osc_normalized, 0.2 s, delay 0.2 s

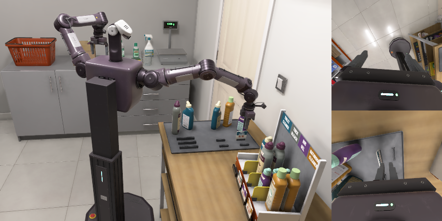R 314 -752 125, 1 -1 -100, -90 -43 0, 13. L 412 355 415, 0 0 -100, 0 -100 0, 110. Base. Camera -1231 -803 959, 83 32 -45, 37 -93 3

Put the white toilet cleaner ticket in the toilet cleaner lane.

[0.009, 0.009, -0.006, -0.001, 0.004, 0.007, 0.77, -0.001, 0.002, 0.000, 0.000, 0.000, 0.000, -1.00, 0.000, 0.000, 0.000]
